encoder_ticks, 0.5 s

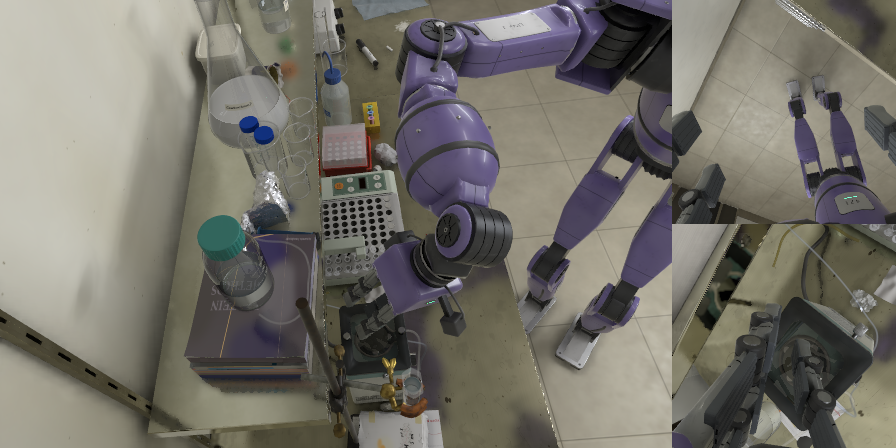R joints 120 58 -82 81 -111 94 -18, 746 -218 1100, 35 -42 -84, -82 29 -49, 18. L joints 155 72 -90 101 129 -103 64, 476 111 1303, 0 0 -100, 0 -100 0, 128. Torso joints 435. Camera 961 14 1787, -36 -45 -82, -67 74 -11
3410,2709,1110,2975,787,3123,1844,18,3813,2865,1024,3193,3511,881,2772,128,435

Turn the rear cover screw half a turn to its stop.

3421,2913,1127,3394,726,3077,1728,101,3811,2864,1023,3192,3510,882,2771,128,435
